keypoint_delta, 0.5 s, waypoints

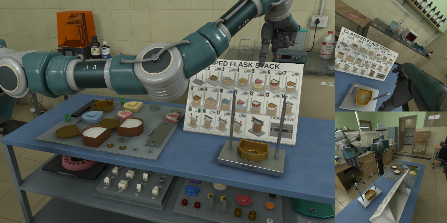R 280 192 779, -3 100 7, 59 -4 81, 71, tips 15 -12 123, 15 103 124, 6 44 74, -10 40 66, -22 39 60. Base. Camera 1397, -1 41 91, 100 2 0

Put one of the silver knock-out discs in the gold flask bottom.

R513518489498503530497491519t500501500i501503499m500500500r500500500l500500500 B500500500
